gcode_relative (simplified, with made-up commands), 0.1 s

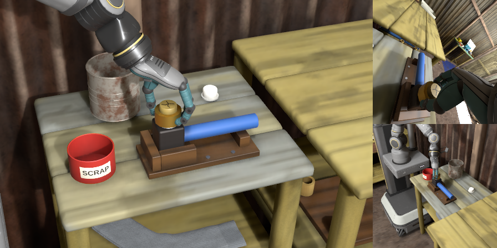R 468 56 100, -1 0 -100, 81 -59 -1, 36, tips 18 14 105, 19 64 105, 3 61 105. Base. Camera 214 -709 666, 29 76 -59, 94 -35 1

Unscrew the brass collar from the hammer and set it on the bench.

G91 G1 X0.0 Y0.0 Z0.0 A0.2 B0.2 C7.3 S21.3
